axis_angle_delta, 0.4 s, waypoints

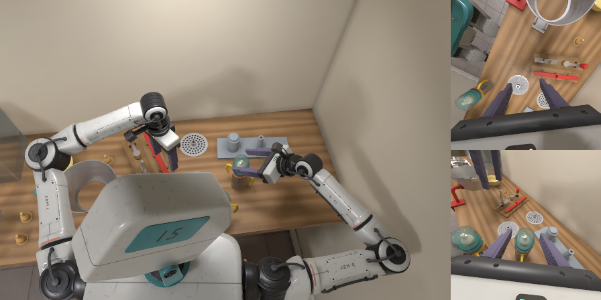R 464 -195 189, 43 67 -61, 84 -54 0, 76. L 447 62 221, 0 0 -100, 71 71 0, 75. Base. Camera -110 -105 1139, 54 -3 -84, 0 -100 3

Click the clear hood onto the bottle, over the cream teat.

right position: -0.9 -3.9 7.0; rotation: -0.13 0.34 0.93 0.1
left position: 0.0 0.0 0.0
base: 0.0 0.0 0.0
